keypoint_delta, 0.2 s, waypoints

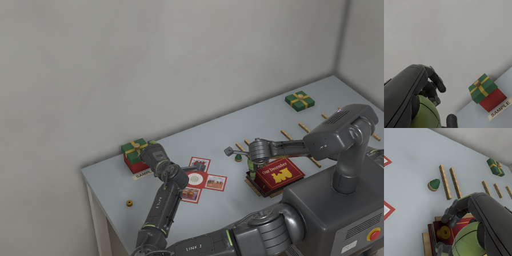R 213 1409 1429, 1 100 -1, 13 1 99, 33, tips 15 23 124, 24 71 125, 6 71 126, -10 40 65, -22 40 58. L -140 1258 1327, -35 81 47, 30 57 -77, 24, tips 16 -20 107, 16 -74 108, 6 -43 74, -10 -40 66, -22 -40 59. Base. Camera 2250, 0 64 77, 100 0 0

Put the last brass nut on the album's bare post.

R500478501498500492500500507t500496501i500504501m501504500l501500501 L500500500499497503502502497t500501500i500500500m500500499l500500499 B500500500
